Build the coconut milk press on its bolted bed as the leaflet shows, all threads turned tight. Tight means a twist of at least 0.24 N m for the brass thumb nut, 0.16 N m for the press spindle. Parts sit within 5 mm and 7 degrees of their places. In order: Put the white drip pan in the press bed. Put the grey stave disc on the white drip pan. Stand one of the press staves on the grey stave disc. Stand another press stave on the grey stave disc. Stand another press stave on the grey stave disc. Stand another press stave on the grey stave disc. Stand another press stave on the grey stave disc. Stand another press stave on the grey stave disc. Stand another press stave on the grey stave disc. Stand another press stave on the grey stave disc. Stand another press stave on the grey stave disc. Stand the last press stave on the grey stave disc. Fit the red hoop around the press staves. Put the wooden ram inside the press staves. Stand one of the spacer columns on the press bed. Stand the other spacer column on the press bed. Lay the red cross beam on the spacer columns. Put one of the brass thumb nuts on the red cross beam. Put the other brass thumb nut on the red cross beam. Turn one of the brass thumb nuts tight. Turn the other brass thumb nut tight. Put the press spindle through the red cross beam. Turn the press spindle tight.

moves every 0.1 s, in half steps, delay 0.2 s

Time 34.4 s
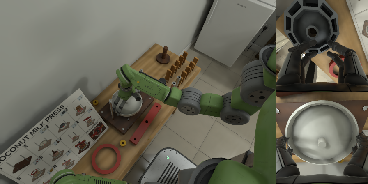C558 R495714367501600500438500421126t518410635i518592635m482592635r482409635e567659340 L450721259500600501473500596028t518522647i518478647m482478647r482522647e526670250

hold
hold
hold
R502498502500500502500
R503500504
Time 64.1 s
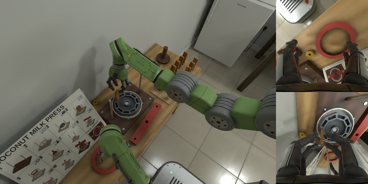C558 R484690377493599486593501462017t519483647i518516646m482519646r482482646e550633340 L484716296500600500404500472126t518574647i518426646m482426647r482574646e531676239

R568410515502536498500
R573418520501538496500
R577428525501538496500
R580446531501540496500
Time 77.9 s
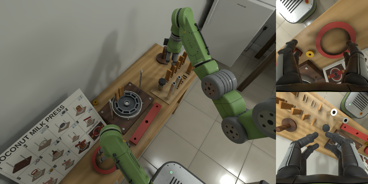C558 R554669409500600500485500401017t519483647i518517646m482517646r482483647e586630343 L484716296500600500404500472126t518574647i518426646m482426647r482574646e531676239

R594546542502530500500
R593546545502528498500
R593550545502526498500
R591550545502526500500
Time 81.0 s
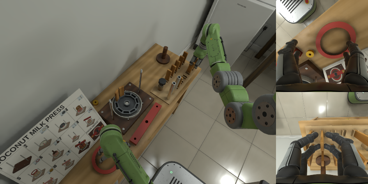C558 R603703435500600500439500421017t519483647i518517646m482511644r482490644e605646358 L484716296500600500404500472126t518574647i518426646m482426647r482574646e531676239

R497422495
R490406490
R472398483500498500500
R453402477500496500500
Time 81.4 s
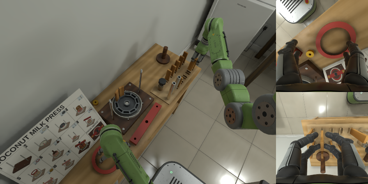C558 R603692435500600501439501421017t519483647i518517646m482511644r482490644e605642358 L484716296500600500404500472126t518574647i518426646m482426647r482574646e531676239

R429420471498490500500
R410440469498486500500
R396456470498484500500
R392466473498484500500
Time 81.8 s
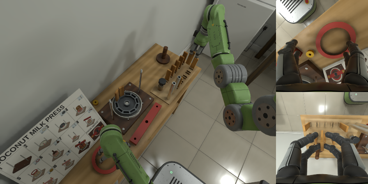C558 R591674430500600501443501418017t519483647i518517646m482511644r482490644e601633356 L484716296500600500404500472126t518574647i518426646m482426647r482574646e531676239

R391474475498482500500
R389478477500480500500
R387480478500480500500
R389482477500480500500
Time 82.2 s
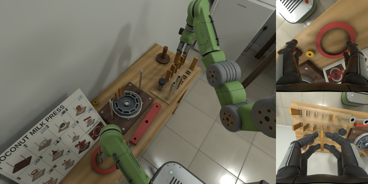C558 R569668425500600500453501412017t519483647i518517646m482511644r482490644e592628354 L484716296500600500404500472126t518574647i518426646m482426647r482574646e531676239

R389484477500480502500
R389484477500480502500
R391486473500480502500
R390490471500480502500
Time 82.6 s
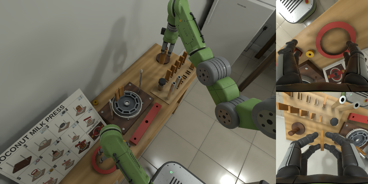C558 R546665421501600500466501406017t519483647i518517646m482511644r482490644e580625355 L484716296500600500404500472126t518574647i518426646m482426647r482574646e531676239

R391494467500482502500
R394498460500482502500
R398506451500482502500
R405514444502482502500e449502478
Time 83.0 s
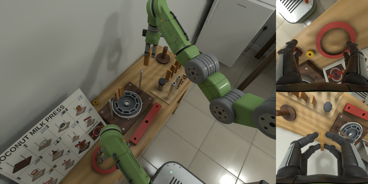C558 R523663415501600500480500402017t519483647i518517646m482511644r482490644e568621355 L484716296500600500404500472126t518574647i518426646m482426647r482574646e531676239

R417526431502484502500
R433538420500484502500
R456552413500488502500
R476560413
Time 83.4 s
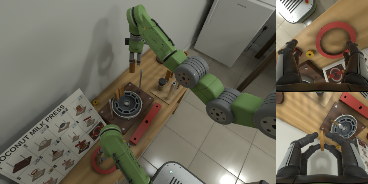C558 R504668403501600500492500400017t519483647i518517646m482511644r482490644e558622350 L484716296500600500404500472126t518574647i518426646m482426647r482574646e531676239

R494564422500498500500
R505560434
R508550460
R506540480
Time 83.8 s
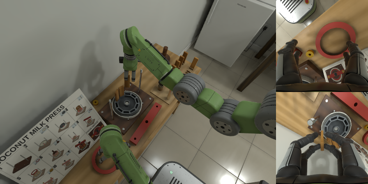C558 R499680386500600501497501400017t519483647i518517646m482511644r482490644e557634339 L484716296500600500404500472126t518574647i518426646m482426647r482574646e531676239

R503522493
R502508498
hold
hold
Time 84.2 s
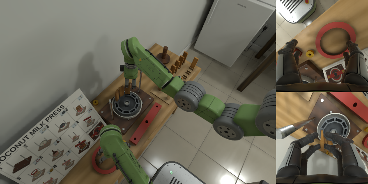C558 R500688382500600501497501400017t519483647i518517646m482511644r482490644e560641335 L484716296500600500404500472126t518574647i518426646m482426647r482574646e531676239

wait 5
R504498499
hold
hold
hold
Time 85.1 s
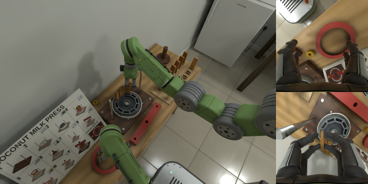C558 R500688382500600500497500400017t519483647i518517646m482511644r482490644e560642335 L484716296500600500404500472126t518574647i518426646m482426647r482574646e531676239

hold
R502500500500500502500
R502504500
R502508500
R502508498
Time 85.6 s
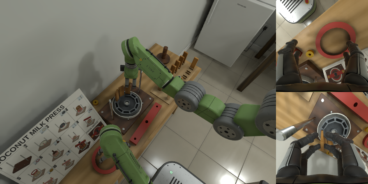C558 R500688382500600500497500400017t519483647i518517646m482511644r482490644e560642335 L484716296500600500404500472126t518574647i518426646m482426647r482574646e531676239

R502508498
R502510498
R502512498
R502512498
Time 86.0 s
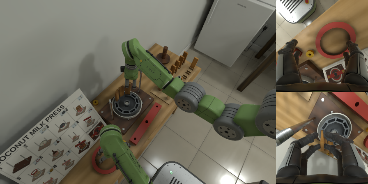C558 R500690382500600500496500400017t519483647i518517646m482511644r482490644e560643335 L484716296500600500404500472126t518574647i518426646m482426647r482574646e531676239

R502510498
R502508498
R502510498
R502510498
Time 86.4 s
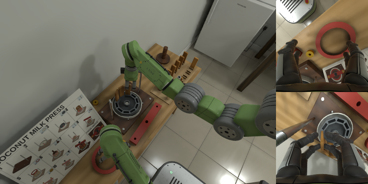C558 R500693382500600500496500400017t519483647i518517646m482511644r482490644e560645335 L484716296500600500404500472126t518574647i518426646m482426647r482574646e531676239

R502510500
R502508500
hold
R502500498
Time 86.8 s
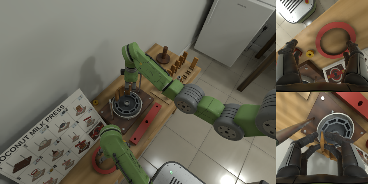C558 R500695382500600500497500400017t519483647i518517646m482511644r482490644e561646335 L484716296500600500404500472126t518574647i518426646m482426647r482574646e531676239

hold
R502500498
Rm500508500r500492500
Rm500507498r500493498
Rm500508498r500492498
Rm500509500r500491500
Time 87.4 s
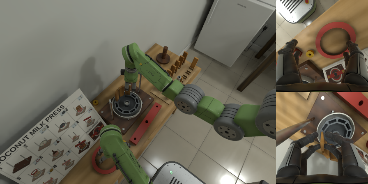C558 R500696382500600500496500400017t519483647i518517646m482513643r482488643e561646335 L484716296500600500404500472126t518574647i518426646m482426647r482574646e531676239

Rm500505503r500495503
Rm500500503r500500503
Rm500498503r500502503
hold
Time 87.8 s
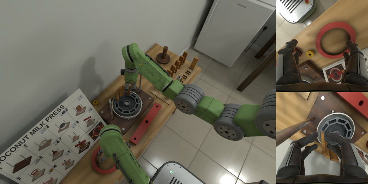C558 R500696382500600500496500400017t519483647i518517646m482522644r482479644e561646335 L484716296500600500404500472126t518574647i518426646m482426647r482574646e531676239

Rr500500501
hold
hold
R502476498m500497500r500502500
R502450500r500503500
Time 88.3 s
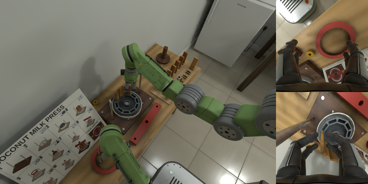C558 R500696382500600500496500400017t519483647i518517646m482520646r482480646e561646335 L484716296500600500404500472126t518574647i518426646m482426647r482574646e531676239

R499420506500502500500
R499402515500504500500
R500396533500508500500
R506404550500510500500
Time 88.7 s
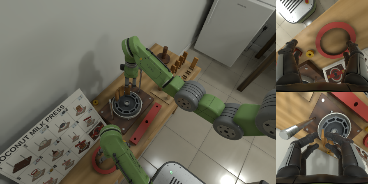C558 R500684383499600501496501400017t519483647i518517646m482517646r482483646e560642336 L484716296500600500404500472126t518574647i518426646m482426647r482574646e531676239

R524422571500512498500
R547444580500512498500
R571468580500512500500
R586484570500514502500
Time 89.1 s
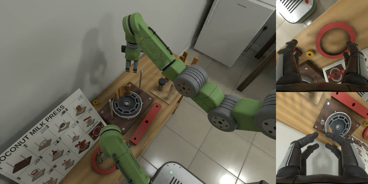C558 R503666395500600500488500401017t519483647i518517646m482517646r482483646e557627343 L484716296500600500404500472126t518574647i518426646m482426647r482574646e531676239

R596498562500514500500
R601506555500514500500
R604510548502514500500e551508518
R605514544502516498500e552510514
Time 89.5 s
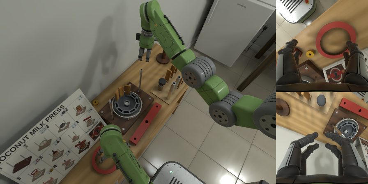C558 R520664410500600500479500402017t519483647i518517646m482517646r482483646e565623351 L484716296500600500404500472126t518574647i518426646m482426647r482574646e531676239

R606518540500516498500e550514514
R606520538500516500500e550518514
R607520534500514500500
R606522532500514498500
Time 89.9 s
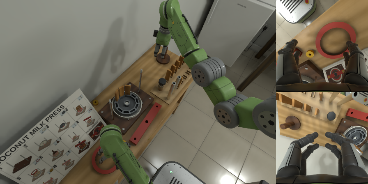C558 R542667420499600500468500405017t519483647i518517646m482517646r482483646e576626354 L484716296500600500404500472126t518574647i518426646m482426647r482574646e531676239

R606524532500516498500
R606528530500516498500
R606530528502514500500
R606532528502514500500
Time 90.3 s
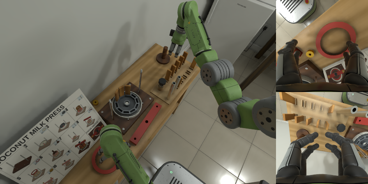C558 R564673428500600500458499409017t519483647i518517646m482517646r482483646e587629357 L484716296500600500404500472126t518574647i518426646m482426647r482574646e531676239

R604536528500514498500
R604538528500514498500
R600544529502512500500
R596548530502512500500
